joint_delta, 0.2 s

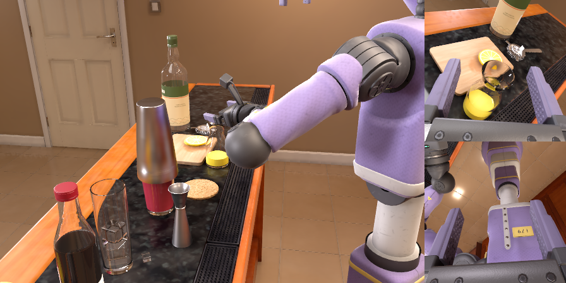R joints 148 -12 -133 41 -17 107 -139, 327 36 456, 0 0 -100, 0 -100 0, 68. L joints 27 59 -54 121 -28 -52 -78, 428 190 182, 99 -3 -15, 1 -97 23, 68. Torso joints 580. Camera -422 791 538, 76 -52 -39, -57 -82 -2

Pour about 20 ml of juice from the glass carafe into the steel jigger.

R500499500500500500501500 L506431462426383506441500
